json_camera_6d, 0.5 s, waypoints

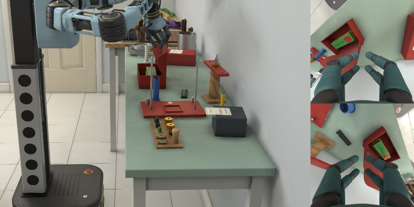R 22 -266 1906, 22 78 59, -81 -19 55, 13, tips 18 -15 131, 19 14 131, -19 14 131, -19 -14 131. L -4 -368 2186, 22 97 8, 44 -17 88, 14, tips 19 15 131, 19 -15 131, -19 -14 131, -19 14 131. Base. Camera 644, 2 -94 -35
{"right": {"position": [0.022, -0.266, 1.906], "rotation": [-0.540, 0.599, -0.591, -0.813, -0.189, 0.551], "gripper": 0.013, "thumb": [0.018, -0.015, 0.131], "index": [0.019, 0.014, 0.131], "middle": [-0.019, 0.014, 0.131], "ring": [-0.019, -0.014, 0.131]}, "left": {"position": [-0.004, -0.368, 2.186], "rotation": [-0.872, 0.156, 0.464, 0.439, -0.169, 0.882], "gripper": 0.014, "thumb": [0.019, 0.015, 0.131], "index": [0.019, -0.015, 0.131], "middle": [-0.019, -0.014, 0.131], "ring": [-0.019, 0.014, 0.131]}, "base": [0.000, 0.000, 0.000]}

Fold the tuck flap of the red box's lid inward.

{"right": {"position": [0.102, -0.295, 1.959], "rotation": [0.091, 0.346, -0.934, -0.994, 0.091, -0.063], "gripper": 0.014, "thumb": [0.018, -0.015, 0.131], "index": [0.019, 0.015, 0.131], "middle": [-0.019, 0.015, 0.131], "ring": [-0.019, -0.015, 0.130]}, "left": {"position": [0.036, -0.359, 2.206], "rotation": [-0.887, -0.026, -0.462, -0.462, -0.012, 0.887], "gripper": 0.014, "thumb": [0.019, 0.015, 0.131], "index": [0.019, -0.015, 0.131], "middle": [-0.019, -0.015, 0.131], "ring": [-0.019, 0.015, 0.131]}, "base": [0.000, 0.000, 0.000]}
